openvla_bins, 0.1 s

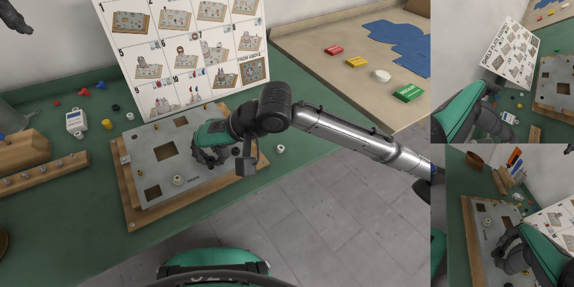R -12 41 451, 0 57 82, -95 -26 18, 19, tips 15 29 124, 23 62 125, 6 63 125, -10 43 56, -22 42 51. L -347 -154 277, -1 58 82, -31 78 -55, 96, tips 15 12 123, 21 -106 124, 4 -106 125, -13 -107 122, -28 -104 102. Base. Head -2 47. Camera 470, 1 -57 -82

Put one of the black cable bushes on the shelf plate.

128 130 128 135 129 127 10 128 128 128 128 128 128 128 128 128 128 128 128 128 128 128 128 128 128 128 128 128 255 128 128 128 128 128 128 128 128 128 128 128 128 128 128 128 128 128 128 128 128
